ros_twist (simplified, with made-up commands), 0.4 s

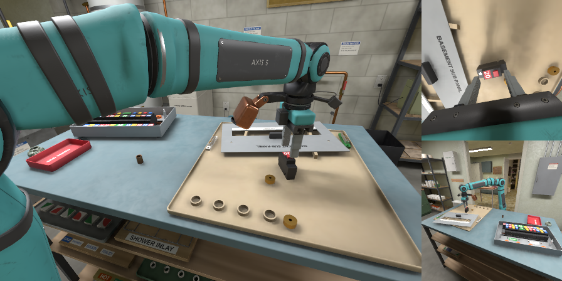R 682 -147 973, 0 0 -100, -76 -64 0, 53. Base. Camera 191 -280 1268, 66 57 -49, 63 -78 -6

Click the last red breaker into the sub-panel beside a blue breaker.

twist: {linear: {x: 0.001, y: 0.000, z: -0.055}, angular: {x: 0.00, y: 0.00, z: 0.00}}
gripper: {position: 0.053}
cmd_vel: {linear: {x: 0.000, y: 0.000}, angular: {z: 0.000}}
